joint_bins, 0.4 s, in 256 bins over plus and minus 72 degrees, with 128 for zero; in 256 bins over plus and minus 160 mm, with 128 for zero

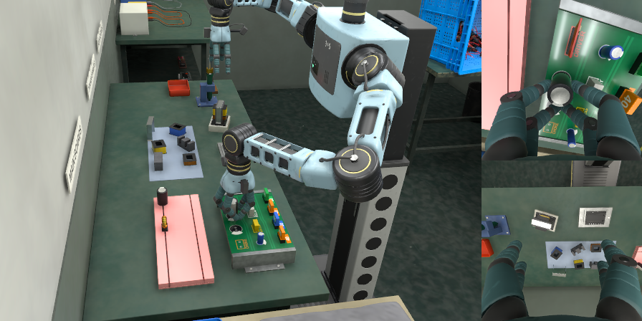R joints 116 85 -104 127 -81 98 133, 359 -323 277, 0 0 -100, 0 100 0, 112, tips 19 -66 131, 19 66 131, -19 66 131, -19 -66 131. L joints 43 58 -64 116 -118 85 -112, 395 222 66, 2 -1 -100, -97 -24 -1, 23, tips 18 18 130, 19 -21 131, -19 -6 130, -19 4 130. Torso joints 745. Base. Camera 596 1181 826, -18 -83 -52, -98 19 4

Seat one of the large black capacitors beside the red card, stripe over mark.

128 128 128 128 128 128 128 255 128 128 128 128 128 128 128 128 128 128 128 128 127 128 128 127 127 127 128 18 128 128 128 128 128 128 128 128 128 128 128 128 128 128 128 128
